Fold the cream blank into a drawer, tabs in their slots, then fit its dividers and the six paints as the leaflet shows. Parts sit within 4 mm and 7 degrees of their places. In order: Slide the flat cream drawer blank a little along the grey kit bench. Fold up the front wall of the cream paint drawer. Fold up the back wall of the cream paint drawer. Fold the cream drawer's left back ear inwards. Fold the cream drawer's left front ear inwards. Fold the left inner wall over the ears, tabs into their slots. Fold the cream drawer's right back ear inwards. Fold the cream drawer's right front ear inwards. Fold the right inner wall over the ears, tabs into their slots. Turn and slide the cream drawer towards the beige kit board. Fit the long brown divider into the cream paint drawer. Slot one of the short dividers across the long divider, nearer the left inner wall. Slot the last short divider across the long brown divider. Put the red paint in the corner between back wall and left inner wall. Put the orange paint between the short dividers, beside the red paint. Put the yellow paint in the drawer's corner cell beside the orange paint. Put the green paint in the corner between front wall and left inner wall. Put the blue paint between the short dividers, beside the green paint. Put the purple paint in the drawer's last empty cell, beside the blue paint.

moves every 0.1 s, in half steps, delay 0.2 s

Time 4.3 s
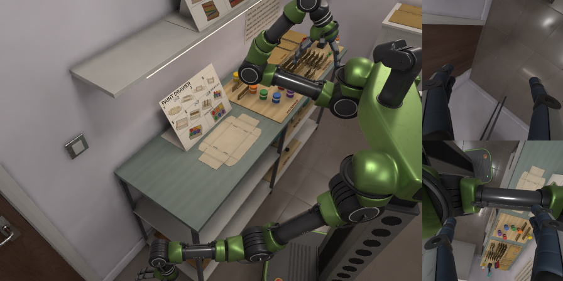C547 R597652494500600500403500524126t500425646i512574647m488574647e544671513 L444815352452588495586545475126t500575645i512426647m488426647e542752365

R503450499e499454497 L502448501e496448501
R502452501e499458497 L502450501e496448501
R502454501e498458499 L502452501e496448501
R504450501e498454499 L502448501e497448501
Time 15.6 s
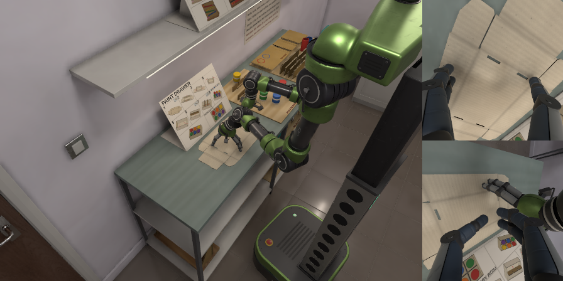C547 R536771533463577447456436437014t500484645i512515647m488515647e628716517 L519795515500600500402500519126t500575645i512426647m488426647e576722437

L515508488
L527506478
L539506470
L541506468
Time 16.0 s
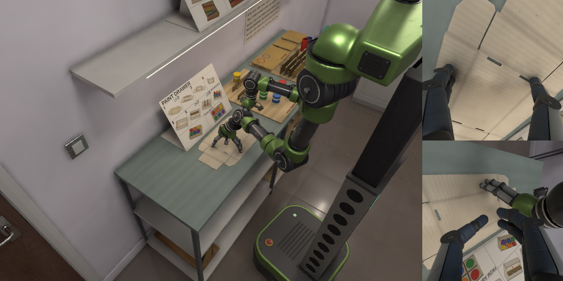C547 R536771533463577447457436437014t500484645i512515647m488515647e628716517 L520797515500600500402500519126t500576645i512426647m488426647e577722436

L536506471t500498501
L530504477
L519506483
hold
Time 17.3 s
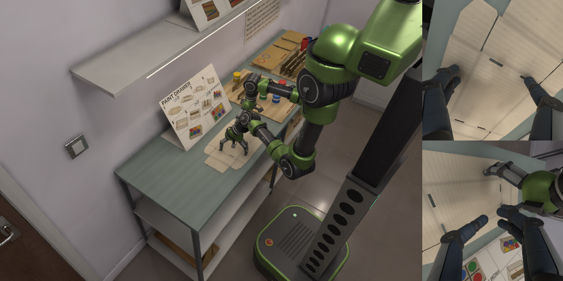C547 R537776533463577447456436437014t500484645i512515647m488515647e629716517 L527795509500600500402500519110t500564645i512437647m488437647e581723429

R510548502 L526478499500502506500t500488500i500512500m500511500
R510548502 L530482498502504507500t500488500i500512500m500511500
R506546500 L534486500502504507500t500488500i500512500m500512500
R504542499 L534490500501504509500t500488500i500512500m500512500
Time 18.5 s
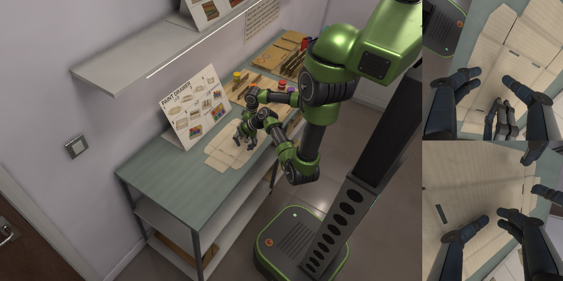C547 R539795534462577448455436438012t500486644i512515647m488515647e627715518 L541787509488599501404488524033t500523643i512474645m488473645e584723421

Rt500494503 L534496500499504508500i500497501
Rt500493503 L534496500500504506500
Rt500492503 L536496500500504506500
Rt500491503 L536498500501504509500
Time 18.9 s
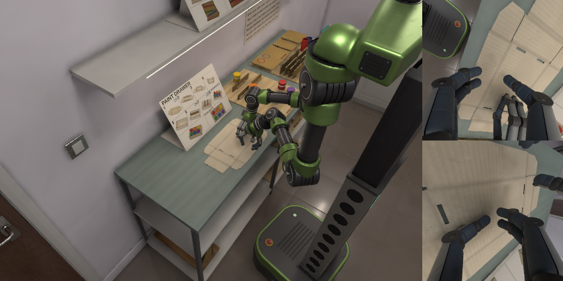C547 R539795534462577448455436438010t500488644i512515647m488515647e627715518 L546786509483598502405483527039t500528645i512473646m488473646e583723419

R501506496t500490504 L535502498501504509500
L532508499501504509500
Rt500489504 L526516499
Rt500488504 L517522500
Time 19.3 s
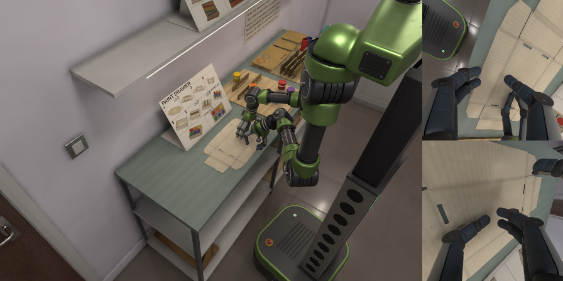C547 R539795534462577448455436438011t500487644i512515647m488515647e627715518 L553786509477597502407477529040t500529645i512472646m488472647e582723418

Rt500487504 L509524499
L503520499
Rt500486504 L500512500
Rt500485504
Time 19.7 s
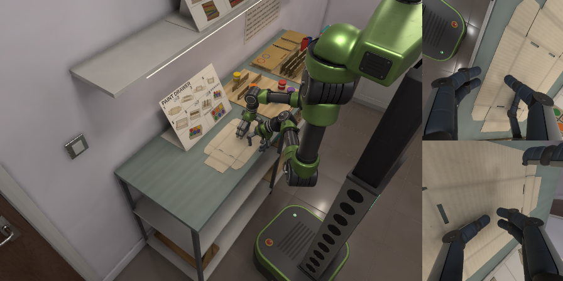C547 R539795534462577448455436438011t500487645i512515647m488515647e627715518 L556790509475597503408476530040t500529645i512472646m488472647e582723418

hold
Rt500484504
Rt500483504
R503510497 L500502500
R507520494t500482504 L494516504
R512530491 L486530508
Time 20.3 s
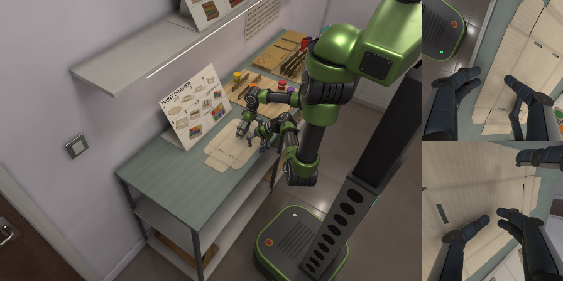C547 R539795534462577448455436438012t500486645i512515647m488515647e627715518 L556791509476597503408476530040t500529645i512472646m488472647e582723419

R512532490t500481504 L481530512
Rt500479505 L480516514501500503500
Rt500477506 L482504515503500510500
Rt500474507 L484496513506500519500
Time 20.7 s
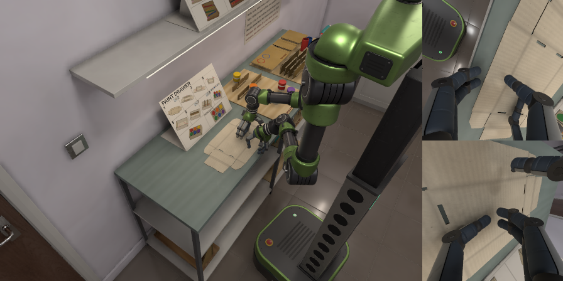C547 R539796534461577449456436437009t500489643i512515647m488515647e627715518 L554795511476597503408476530040t500529645i512472646m488472647e582723421

Rt500473508 L488492509508500524500
Rt500471508 L493490508509500527500
Rt500470508 L495488507509500527500m500506500
Rt500469507 L498484506508500524500m500509499
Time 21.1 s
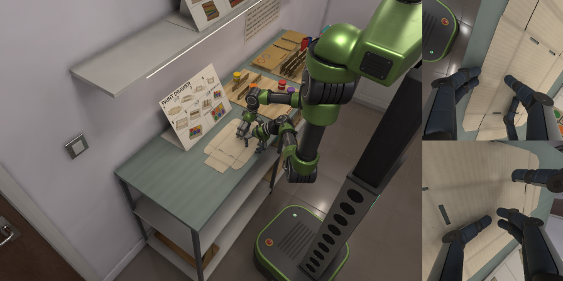C547 R539796534461577449456436437008t500490642i512515647m488515647e627715518 L551794512468595505410468529042t500529645i512472646m488467647e582723422

Rt500468507 L498482506506498517500m500512499
L493478506m500514498
Rt500467506 L490476509502498501500m500517497
Rt500467506 L485474512500500494500m500519496
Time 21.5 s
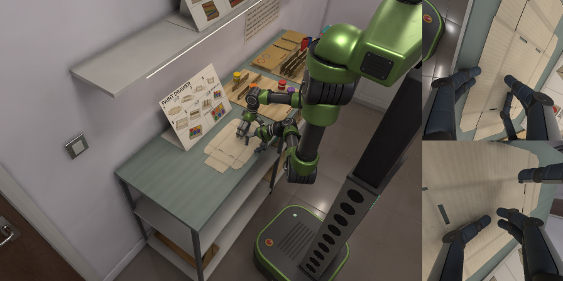C547 R539796534461577449456436437010t500489643i512515647m488515647e628715518 L551792513455589508415455528045t500529645i512472646m488462648e582723422

Rt500466506 L481472517498498487500m500522496
L477472517497498484500m500525495
Rt500465506 L483482511496498488500m500506499
Rt500464506 L492490505498500493500m500494501
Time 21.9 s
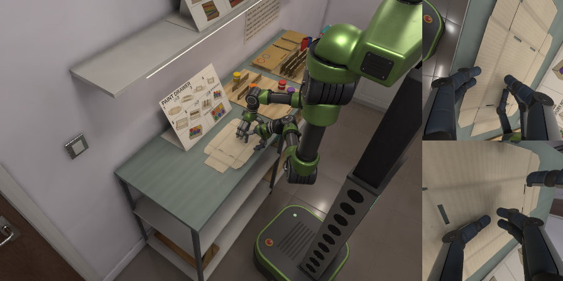C547 R539796534461577449456436437010t500488644i512515647m488515647e627715518 L550788514458590508414457528040t500529645i512472646m488472646e582723422

R510528489497500497500 L497496501m500491502
Rt500463506 Lm500493502
Lm500496501
L501500498
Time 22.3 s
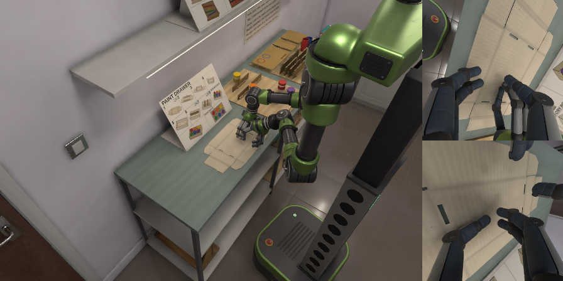C547 R539796534461577449456436437010t500488644i512515647m488515647e628715518 L548786515463593507412463529038t500529645i512472646m488476646e582723423

L512496491498500495500
L521496482497500490500
L530512477499500496500
L530532477501500504500
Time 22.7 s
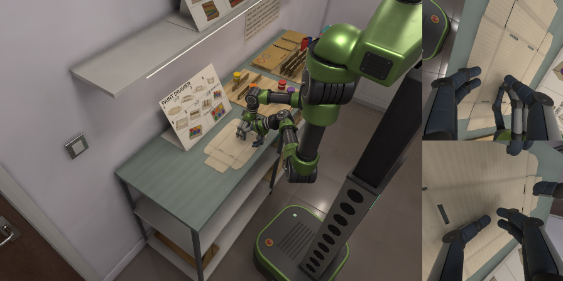C547 R539796534461577449456436437010t500488644i512515647m488515647e627715518 L548785515463593506412463529040t500529645i512472646m488472647e582723422

L521532482502500507500
Rt500463505 L511518493
hold
L500502500500500500500
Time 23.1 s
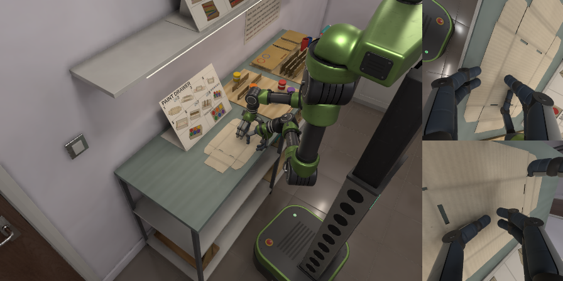C547 R539795534461577449456436437010t500488644i512515647m488515647e627715518 L553789511463593506412463529040t500529645i512472646m488472647e582723420

hold
L500504500499500497500
L500522500495500485500
L500540500491500473500
L493538502492500476500
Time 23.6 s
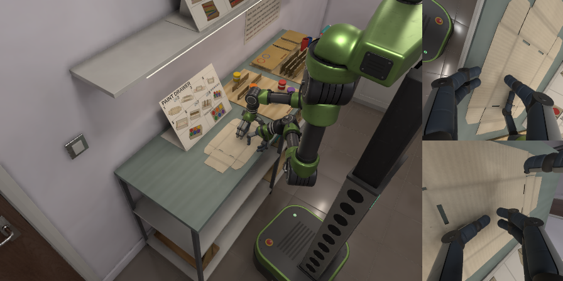C547 R539795534461577449456436437011t500487644i512515647m488515647e627715518 L554789511463593507412463528040t500529645i512472646m488472647e582723419

L486522508
L482504515502500505500
L481498517506500517500
L484492513508500524500
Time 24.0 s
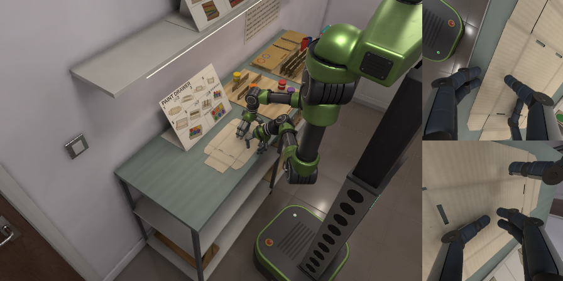C547 R539795534461577449456436437011t500487644i512515647m488515647e627715518 L553795511475597503408475530040t500529645i512472646m488472647e582723422

L490490511509500527500
L495488509509500527500m500506500
L497486508508500524500m500510499
L497484509506498517500m500513499
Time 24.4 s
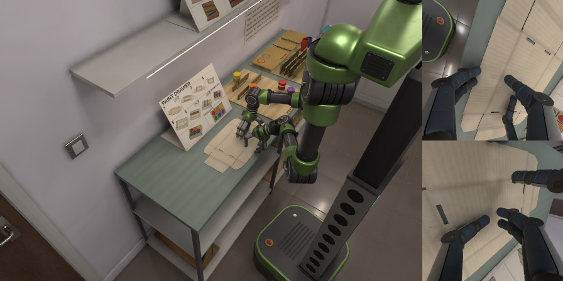C547 R539795534461577449456436437012t500486644i512515647m488515647e627715518 L551793512462592506412462529044t500529645i512472646m488464647e582723422

L494480511m500516498
L491478512502498501500m500519497
L486476514502500494500m500522496
L481474517500498487500m500524496
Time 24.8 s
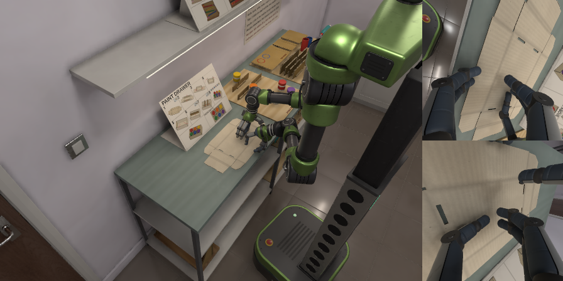C547 R539795534461577449456436437012t500486644i512515647m488515647e627715518 L551791513455589508416454528046t500529645i512472647m488460648e582723422

L478474520497498484500m500527495
L480480518m500529494
L488492509498498493500m500505499
Lm500491502
